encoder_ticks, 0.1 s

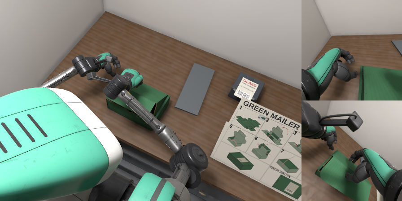R joints 54 10 -66 105 13 -96 65, 461 85 188, 12 1 -99, 99 9 12, 44, tips 15 17 124, 24 76 125, 7 76 126, -10 40 66, -21 39 60. L joints 21 41 -26 107 25 -60 70, 554 199 117, 23 -43 -87, -90 -43 -3, 32, tips 15 -23 124, 24 -70 125, 6 -70 125, -10 -40 66, -21 -39 60. Torso joints 332. Base. Camera -80 -234 1124, 48 20 -85, 45 -89 5
2667,2160,1293,3246,2197,956,2783,44,15,17,124,24,76,125,7,76,126,-10,40,66,-21,39,60,2287,2512,1751,3265,2329,1367,2844,32,15,-23,124,24,-70,125,6,-70,125,-10,-40,66,-21,-39,60,332,0,0,2048

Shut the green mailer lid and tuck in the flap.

2667,2160,1294,3246,2197,957,2783,44,15,17,125,24,76,125,7,77,126,-10,40,65,-21,39,59,2398,2508,1705,3143,2524,1405,2626,32,16,-24,124,24,-70,126,6,-70,125,-10,-41,66,-21,-39,60,332,0,0,2048
